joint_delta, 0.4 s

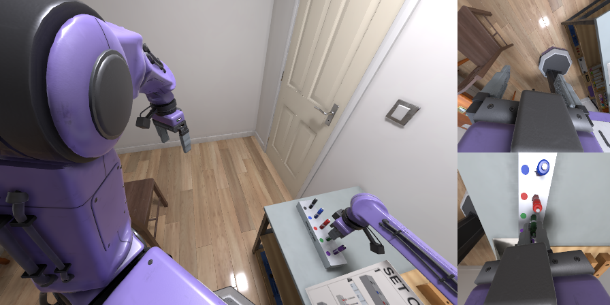R joints 66 44 101 93 -76 -102 25, 526 -203 116, 0 0 -100, 81 -58 0, 14. L joints 170 -14 -38 113 42 -81 -21, 381 411 422, 0 0 -100, 0 -100 0, 94. Torso joints 796. Base. Camera 121 42 758, 63 37 -68, 51 -86 0

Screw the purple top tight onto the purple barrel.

R499499500500499501464486 L500500500499500499501500 B500500500
